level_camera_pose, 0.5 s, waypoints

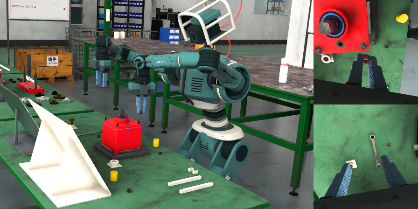R -253 407 2122, 0 100 -1, 56 0 -83, 56. L -43 455 1814, 1 100 0, 96 -1 28, 12. Base. Camera 654, 1 23 97, 100 -6 0
R437602780500600499556500417056 L489614703501600500596499528012 B500500500

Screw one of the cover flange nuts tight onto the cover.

L488616704500600501594500533000
